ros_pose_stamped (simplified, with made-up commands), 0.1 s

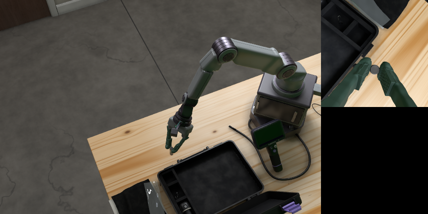R 368 -341 120, 49 -14 -86, -29 -96 -1, 13. Camera 1090 -36 1505, -52 -25 -82, -38 92 -4
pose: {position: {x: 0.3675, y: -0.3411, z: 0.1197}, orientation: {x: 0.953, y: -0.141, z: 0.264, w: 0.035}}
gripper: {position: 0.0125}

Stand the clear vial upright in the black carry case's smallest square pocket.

pose: {position: {x: 0.4148, y: -0.3262, z: 0.1219}, orientation: {x: 0.958, y: -0.101, z: 0.266, w: 0.024}}
gripper: {position: 0.0110}
